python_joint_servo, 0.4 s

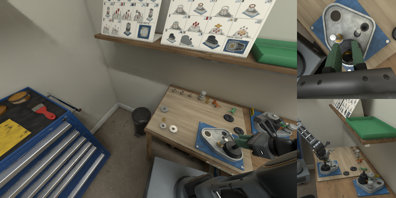R joints 56 -5 129 37 69 59, 308 -176 943, 40 42 -82, 73 -69 0, 23. Torso joints 379. Base. Camera 17 189 1408, 67 19 -72, 28 -96 0
arm.servo_j([0.973, -0.082, 2.259, 0.652, 1.196, 1.036])
arm.gripper.move(0.023)
torso.move(0.379)
base.move(0.000, 0.000, 0.000)

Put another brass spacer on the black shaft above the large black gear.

arm.servo_j([0.985, 0.013, 2.326, 0.711, 1.086, 0.907])
arm.gripper.move(0.000)
